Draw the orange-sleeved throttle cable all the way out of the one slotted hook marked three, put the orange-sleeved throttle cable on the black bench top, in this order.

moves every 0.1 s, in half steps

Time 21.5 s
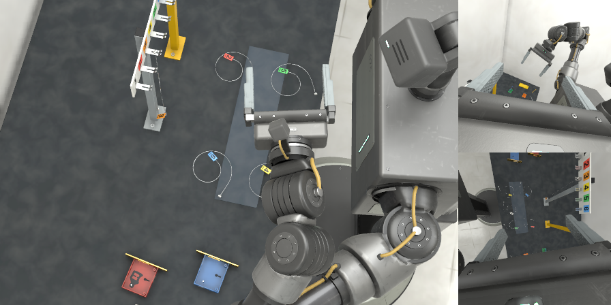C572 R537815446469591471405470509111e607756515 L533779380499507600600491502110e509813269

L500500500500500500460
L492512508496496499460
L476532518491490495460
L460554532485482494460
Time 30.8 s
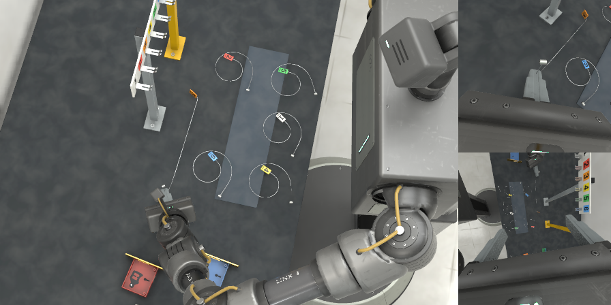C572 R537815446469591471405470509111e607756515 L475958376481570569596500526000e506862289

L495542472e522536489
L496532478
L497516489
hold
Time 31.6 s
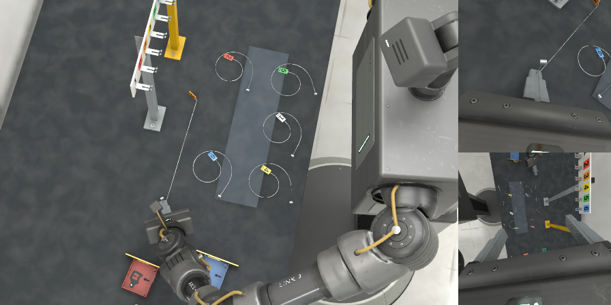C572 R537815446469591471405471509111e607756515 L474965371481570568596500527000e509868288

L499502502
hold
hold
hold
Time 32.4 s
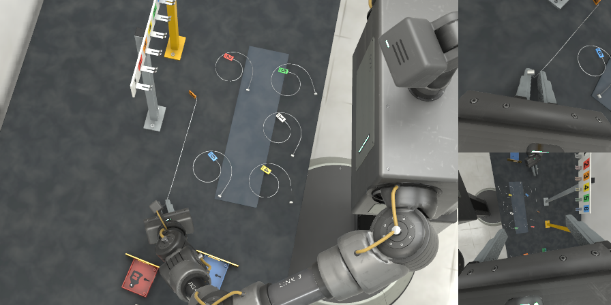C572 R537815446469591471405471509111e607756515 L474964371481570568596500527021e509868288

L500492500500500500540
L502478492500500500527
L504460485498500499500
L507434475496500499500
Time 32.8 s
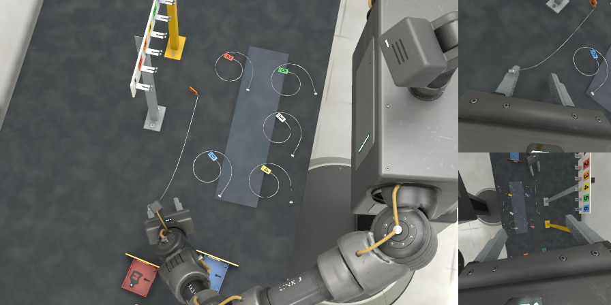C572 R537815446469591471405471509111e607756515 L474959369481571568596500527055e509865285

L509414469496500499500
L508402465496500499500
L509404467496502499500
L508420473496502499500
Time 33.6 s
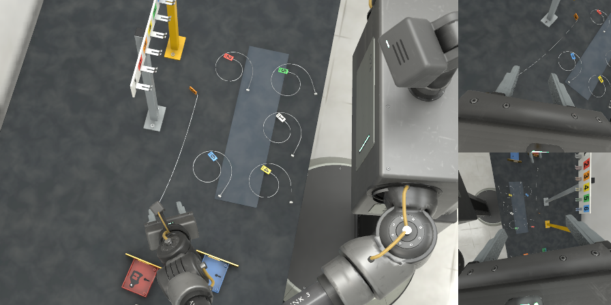C572 R537815446469591471405471509111e607756515 L477934361482574565596500527055e510844270

hold
hold
hold
hold
hold
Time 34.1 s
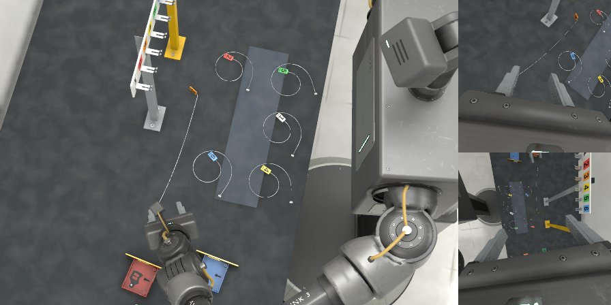C572 R537815446469591471405471509111e607756515 L477934361482574565596500527055e510844270

hold
hold
hold
hold
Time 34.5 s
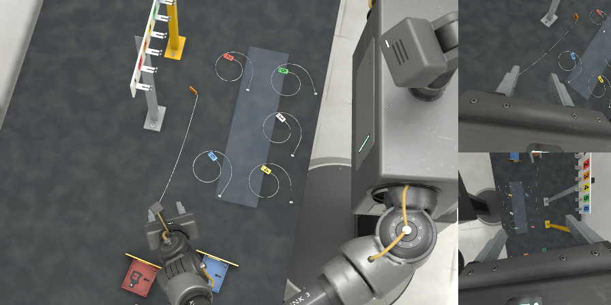C572 R537815446469591471405471509111e607756515 L477934361482574565596500527055e510844270

hold
hold
hold
hold
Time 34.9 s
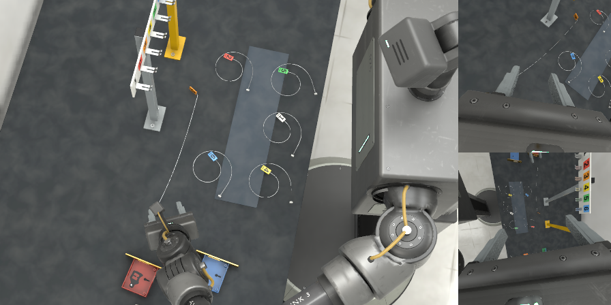C572 R537815446469591471405471509111e607756515 L477934361482574565596500527055e510844270

done
